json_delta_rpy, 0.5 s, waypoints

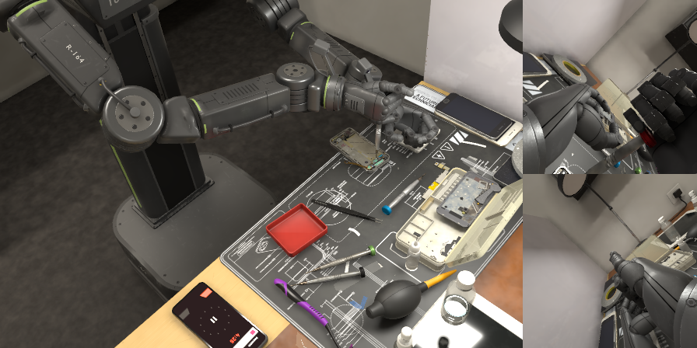R 564 207 160, 40 91 -4, 92 -40 -1, 0, tips 46 84 65, 19 39 47, 4 38 45, -11 35 39, -24 37 53. L 603 160 85, 58 -82 0, -82 -58 0, 12, tips 14 -22 91, 15 -57 92, 5 -37 62, -9 -33 56, -18 -33 50. Base. Camera 937 -415 763, -53 39 -75, 69 72 -11

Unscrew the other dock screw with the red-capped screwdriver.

{"right": {"position": {"x": 0.7, "y": 0.0, "z": -0.9}, "thumb": {"thumb_x": 0.0, "thumb_y": 0.0, "thumb_z": -0.1}, "index": {"index_x": 0.6, "index_y": 2.0, "index_z": -0.1}, "middle": {"middle_x": 0.0, "middle_y": 2.1, "middle_z": -0.4}, "ring": {"ring_x": -0.1, "ring_y": 1.3, "ring_z": -0.6}, "little": {"little_x": -0.2, "little_y": 0.8, "little_z": -0.4}}, "left": {"grip": 0.16, "thumb": {"thumb_x": 0.0, "thumb_y": 0.2, "thumb_z": 0.1}, "index": {"index_x": -0.7, "index_y": -0.7, "index_z": -0.2}, "middle": {"middle_x": 0.0, "middle_y": 0.0, "middle_z": 0.1}, "ring": {"ring_x": -0.1, "ring_y": -0.4, "ring_z": -0.4}, "little": {"little_x": 0.4, "little_y": 0.4, "little_z": -0.4}}, "base": {"forward": 0.1, "left": 0.0, "turn_left": 0.0}}
